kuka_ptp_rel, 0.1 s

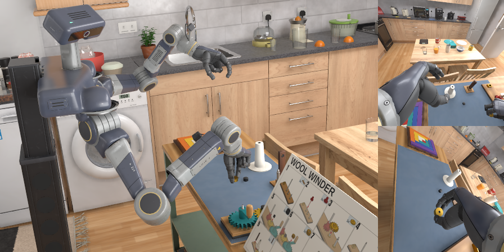R joints 61 55 -56 95 75 -89 -35, 510 -263 93, 0 1 -100, 61 79 1, 19, tips 16 28 124, 24 61 125, 7 62 125, -11 43 56, -22 42 51. L joints 29 89 -46 90 66 -84 74, 590 38 358, 9 -65 -76, -99 -14 0, 50, tips 15 -15 124, 24 -79 125, 6 -80 125, -10 -40 66, -22 -39 59. Torso joints 544. Base. Camera 25 -1522 782, 25 90 -35, 95 -29 -7

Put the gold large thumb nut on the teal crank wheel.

R: PTP_REL {A1 0.40, A2 1.64, A3 0.89, A4 -3.62, A5 3.00, A6 -2.96, A7 -6.19}
R: GRIP(3.6)
